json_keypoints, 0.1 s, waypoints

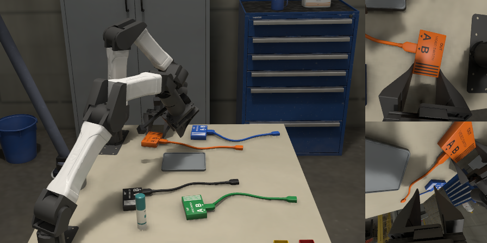R 295 250 71, 26 56 -79, -68 69 26, 36. L 203 342 14, -7 -43 -90, -99 14 1, 55. Camera 502 -1209 756, -12 91 -40, 99 12 -2
{"right": {"points": [263.1, 183.6, 165.5, 313.4, 231.2, 63.7, 275.6, 269.3, 77.9]}, "left": {"points": [211.3, 393.8, 121.9, 166.4, 347.0, 14.4, 240.4, 336.8, 13.8]}}

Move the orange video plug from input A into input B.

{"right": {"points": [263.0, 184.8, 166.0, 313.1, 231.9, 63.8, 276.0, 270.5, 78.4]}, "left": {"points": [211.0, 393.2, 122.3, 156.4, 347.6, 14.7, 250.4, 335.8, 13.7]}}
